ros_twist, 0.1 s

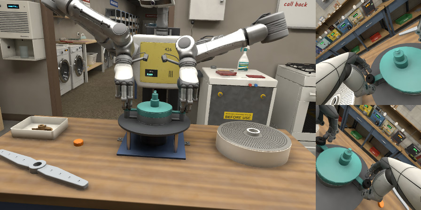R 551 -99 973, -1 -2 -100, 99 15 -1, 39, tips 14 23 134, 25 78 135, 6 78 135, -11 44 71. L 551 111 973, 0 -1 -100, -99 -15 1, 38, tips 14 -23 134, 25 -78 136, 6 -78 135, -11 -44 71. Base. Camera 1382 57 1245, -95 -5 -31, -6 100 4

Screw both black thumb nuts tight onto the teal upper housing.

right_twist: {linear: {x: 0.001, y: -0.002, z: 0.004}, angular: {x: 0.03, y: 0.00, z: 1.12}}
right_gripper: {position: 0.039}
right_thumb: {thumb_x: 0.000, thumb_y: 0.000, thumb_z: 0.000}
right_index: {index_x: 0.000, index_y: 0.000, index_z: 0.000}
right_middle: {middle_x: 0.000, middle_y: 0.000, middle_z: 0.000}
right_ring: {ring_x: 0.000, ring_y: 0.000, ring_z: 0.000}
left_twist: {linear: {x: 0.000, y: 0.000, z: 0.000}, angular: {x: 0.03, y: -0.01, z: 1.12}}
left_gripper: {position: 0.038}
left_thumb: {thumb_x: 0.000, thumb_y: 0.000, thumb_z: 0.000}
left_index: {index_x: 0.000, index_y: 0.000, index_z: 0.000}
left_middle: {middle_x: 0.000, middle_y: 0.000, middle_z: 0.000}
left_ring: {ring_x: 0.000, ring_y: 0.000, ring_z: 0.000}
cmd_vel: {linear: {x: 0.000, y: 0.000}, angular: {z: 0.01}}
